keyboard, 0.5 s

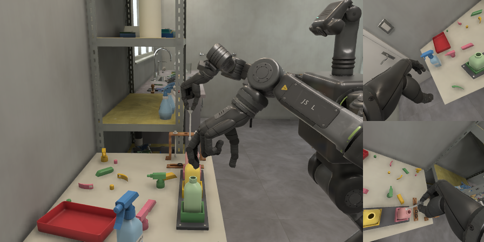R 34 249 1133, -2 100 2, -86 -2 51, 1, tips 15 34 124, 16 56 126, 6 45 64, -10 42 57, -21 41 52. L 77 272 646, 0 100 0, 100 0 -2, 68, tips 15 -5 124, 24 -88 125, 6 -89 125, -10 -40 66, -22 -39 59. Base. Camera 564, 0 26 97, 100 0 0

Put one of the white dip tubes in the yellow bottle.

R> d6 f12 s102 q1 x1 ring 0 1 -1 little 0 0 -1 L> s1
